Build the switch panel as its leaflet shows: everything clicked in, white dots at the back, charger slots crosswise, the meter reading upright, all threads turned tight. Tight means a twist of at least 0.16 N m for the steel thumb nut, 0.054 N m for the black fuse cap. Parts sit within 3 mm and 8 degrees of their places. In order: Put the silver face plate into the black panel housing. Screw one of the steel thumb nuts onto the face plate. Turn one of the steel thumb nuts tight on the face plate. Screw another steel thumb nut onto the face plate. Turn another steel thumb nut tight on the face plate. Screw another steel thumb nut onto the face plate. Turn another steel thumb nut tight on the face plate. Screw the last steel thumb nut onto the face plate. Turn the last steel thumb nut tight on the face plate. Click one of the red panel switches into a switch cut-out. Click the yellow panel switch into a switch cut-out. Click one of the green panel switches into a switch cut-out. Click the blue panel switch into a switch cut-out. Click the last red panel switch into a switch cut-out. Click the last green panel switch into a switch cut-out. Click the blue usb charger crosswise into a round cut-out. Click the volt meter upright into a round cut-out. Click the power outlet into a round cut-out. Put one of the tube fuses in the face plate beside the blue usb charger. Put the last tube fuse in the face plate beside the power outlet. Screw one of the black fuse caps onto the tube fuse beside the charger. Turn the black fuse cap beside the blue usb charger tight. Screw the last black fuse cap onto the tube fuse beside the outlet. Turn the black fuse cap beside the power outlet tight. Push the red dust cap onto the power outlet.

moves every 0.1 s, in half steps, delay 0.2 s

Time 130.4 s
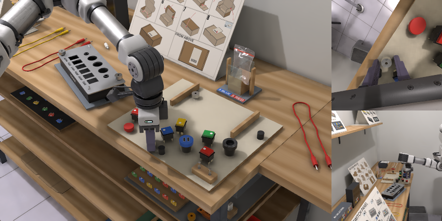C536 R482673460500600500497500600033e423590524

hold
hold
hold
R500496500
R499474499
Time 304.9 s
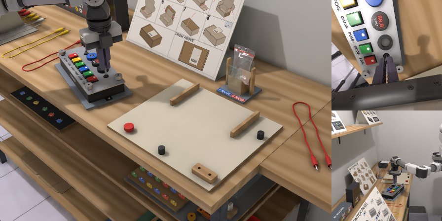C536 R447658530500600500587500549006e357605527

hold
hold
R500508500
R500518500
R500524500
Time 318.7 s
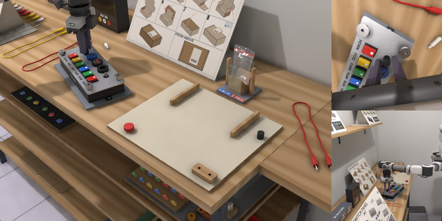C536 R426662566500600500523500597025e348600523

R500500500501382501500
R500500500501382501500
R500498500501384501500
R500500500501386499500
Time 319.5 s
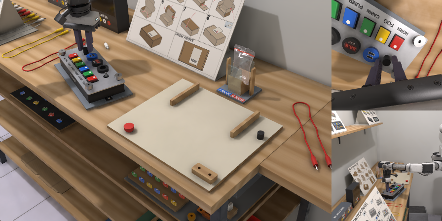C536 R426662566500600500405500531025e348596522

hold
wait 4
R499500499500500500476
hold
hold
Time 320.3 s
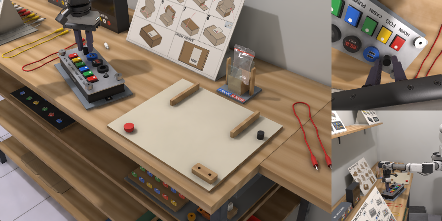C536 R426662566500600500404500530025e348596522

hold
hold
hold
R500502500500514500500
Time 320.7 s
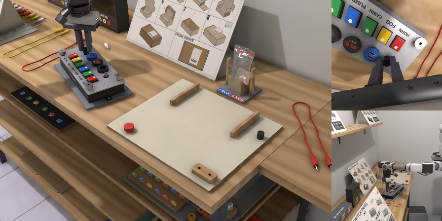C536 R426662565500600500404500530017e348596522

R500502500500556500500
R500502500500596500500
R500502500499618499500
R500502500499622499500
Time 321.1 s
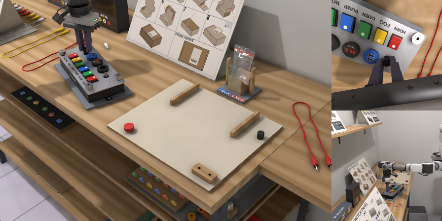C536 R426662565500600500414500552017e348596522

R500502500499622499500
R500502500497620500500
R500502500497622500500
R500502500497622500500
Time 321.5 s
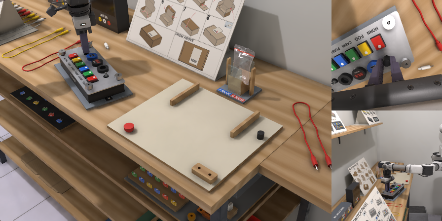C536 R426662566500600501481500598017e348599522

R501502499499622499500
R501502499497620500500
R501502499499622501500
R501502499499622501500
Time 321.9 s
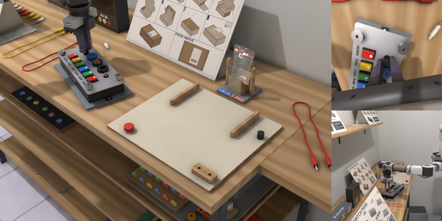C536 R426662566501600501561499579017e347601523

R500502500497622500500
R499502499497622500500
R499502499497622500500
R500502497499622501500
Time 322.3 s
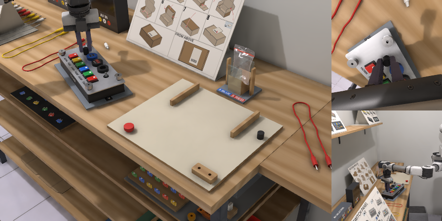C536 R426662566500600500600500507017e347603523

R501502499499620501500
R501502499499608501500
R499502499499566501500
hold
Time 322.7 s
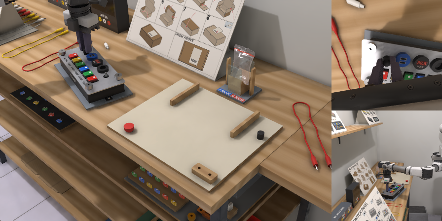C536 R426662566500600500572500431017e347604523

hold
R499502499500500500510
R499502499500500500507
hold
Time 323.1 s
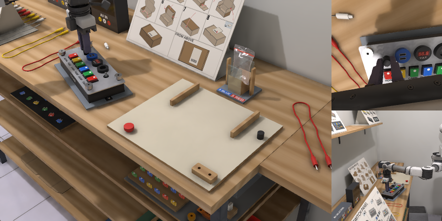C536 R426662566500600500558500418017e348605523

hold
R501500501500498500500
R501500501500466500500
R500500500500422500500e500500500
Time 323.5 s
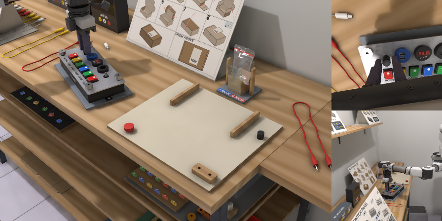C536 R426663565500600500558500418024e347605523

R500498500500392500500
R500498500500384500500
R500500500501384501500
R500500500501384501500
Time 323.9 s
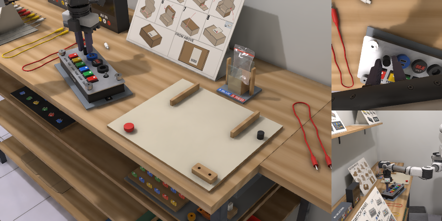C536 R426662565500600500591500459024e347605523

R500500500501382501500e500498500
R500500500501382499500
R500500500501382499500
R500500500500384500500
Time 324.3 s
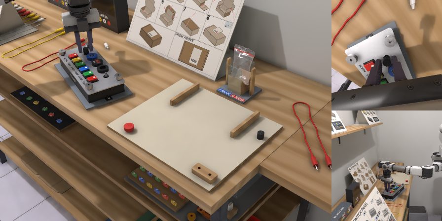C536 R426662565500600500592500539024e348603523

R500500500500384500500
R500500500501382501500
R500500500501382501500
R500500500501382501500
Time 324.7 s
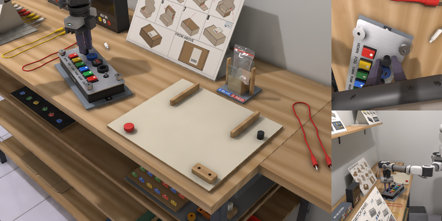C536 R426662565500600500536500593024e348602523

R500500500501382499500
R499500501501382499500
R500500500500384500500e503492500
R500500500501386501500
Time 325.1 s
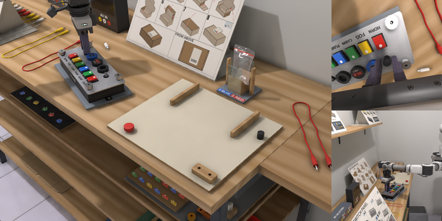C536 R426662565500600500456500590024e348599523

R500500500501416501500
R500498500500458500500
hold
R500500500
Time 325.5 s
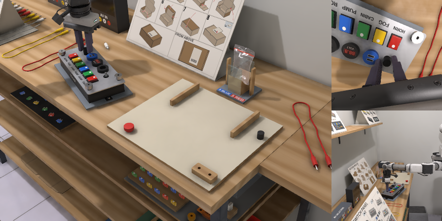C536 R426662565500600500410500543024e348597522

hold
R500500500500500500476
hold
hold
hold
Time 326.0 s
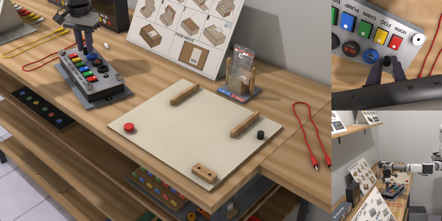C536 R426662565500600500409500541024e348597522

hold
hold
R500500500500514500500
R500500500500554500500
R500500500500592500500
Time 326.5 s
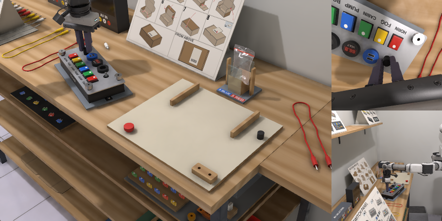C536 R426662565500600500409500541017e348597522

R500500500500612500500
R500500500500616500500
R500502500499616499500
R500502500499616499500
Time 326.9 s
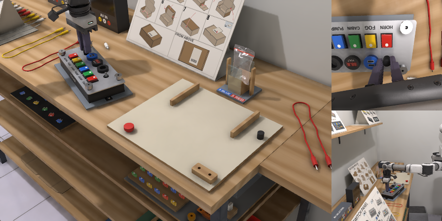C536 R426662565500600500442500582017e348598522

R500502500500616500500
R500502500500616500500
R500502500500616500500
R500502500499616499500
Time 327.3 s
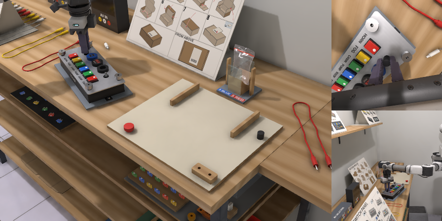C536 R426662565500600500519500598017e348600523

R500502500500616500500
R500502500500616500500
R500502500500616500500
R500502500497616500500
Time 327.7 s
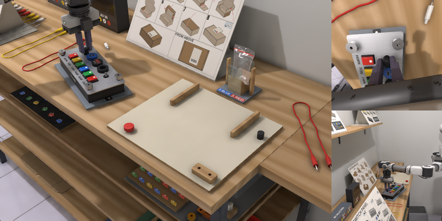C536 R426662566500600500584500554017e347602523

R500502500497616500500
R500502500499602499500
R500502500500562500500
R500502500500526500500
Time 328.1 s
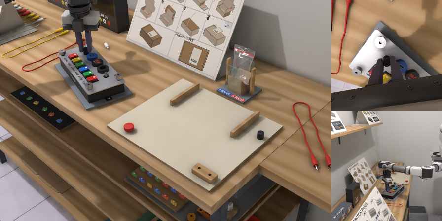C536 R426662566500600500597500477017e348604523

hold
R500502500500502500500
R500502500500500500513
hold
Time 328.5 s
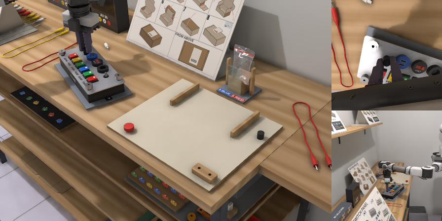C536 R426662566500600500587500451017e348604523

hold
hold
R501500499
R504488496
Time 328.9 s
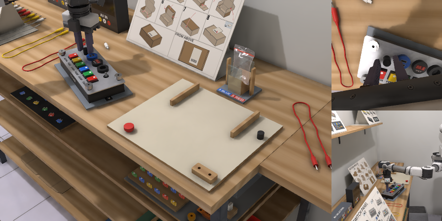C536 R426663566500600500587500451030e347604523

R511472491
R536464473500488500500
R567470448500470500500e533486514
R593482425501456501500e553488522
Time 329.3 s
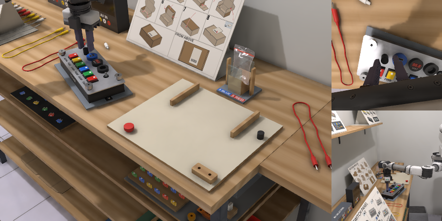C536 R428659564500600500588500452030e348603523

R604492416501446501500
R610500413500442500500
R611502412500438500500
R612504410500436500500
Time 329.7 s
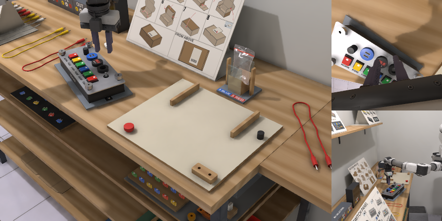C536 R446656550500600500598500482030e358600527

R612504410501434499500
R611504412501432499500
R611504412501430499500
R611504412501430499500
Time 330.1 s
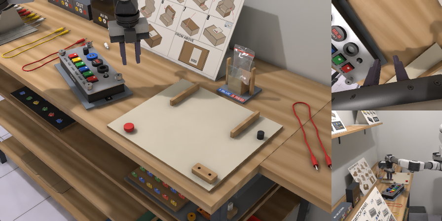C536 R469657532500600500597500526030e377597531

R609504410500430497500
R611504412500430497500
R611504412501430499500
R611504412501430499500
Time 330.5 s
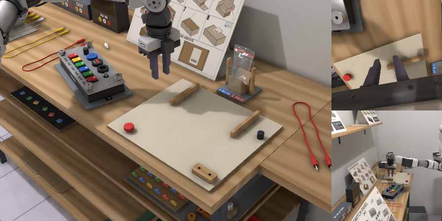C536 R491658514500600500573500568030e400594531

R611504412501432499500
R611502412500432497500
R612502410500434497500
R611504412500436497500
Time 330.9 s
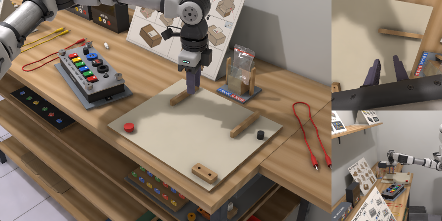C536 R513659496499600500534500594030e425593523

R611506412501438499500
R610508413501440499500
R607510413500444497500
R585514431500458497500
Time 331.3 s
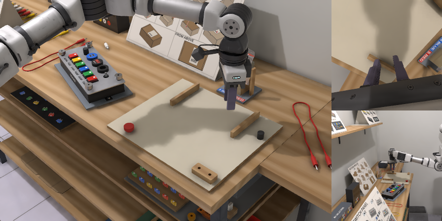C536 R535660478499600500490500600030e448594509

R558520455500472497500
R530518479501484499500
hold
hold
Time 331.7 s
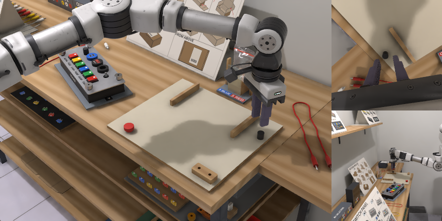C536 R551663466500600500464500593030e464598491

hold
hold
hold
R500522500
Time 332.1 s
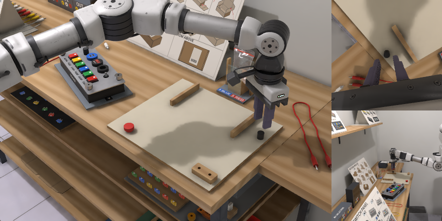C536 R551664466500600500462500593030e465599489

R501544501
R501554501
R501544501
R499524499
hold
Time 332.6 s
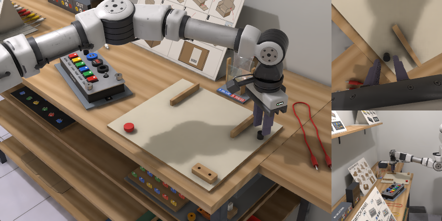C536 R552670466500600500463500593030e465603489

R500500500
hold
hold
R500500500500500500471
hold
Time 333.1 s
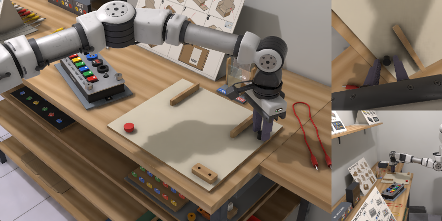C536 R552674466500600500463500593030e465604489

hold
hold
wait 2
R500484500
R500458500
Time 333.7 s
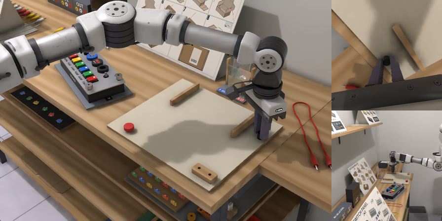C536 R552674466500600500463500593017e465604489

R490436505500494500500
R471430517500484500500
R442440536500466500500
R412454558499446501500
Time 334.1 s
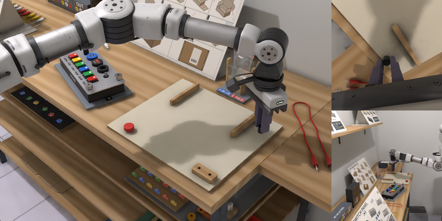C536 R551667466500600500461500592017e465600490

R390470570499430501500
R380482574499422501500e389464594
R377490575499418501500
R376492576499416501500
